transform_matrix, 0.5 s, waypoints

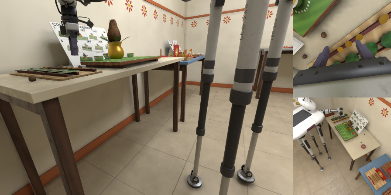R 771 -55 865, 5 6 -100, -66 75 1, 74. Base. Camera 330 591 866, 15 -93 -33, -99 -14 -5
matrix: -0.748 -0.662 0.054 0.771 -0.659 0.749 0.059 -0.055 -0.079 0.009 -0.997 0.865; gripper: 0.074
base: 0.000 0.000 0.000

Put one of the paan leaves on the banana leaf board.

matrix: -0.748 -0.662 0.053 0.771 -0.659 0.749 0.060 -0.055 -0.079 0.009 -0.997 0.865
base: 0.067 0.076 -0.001
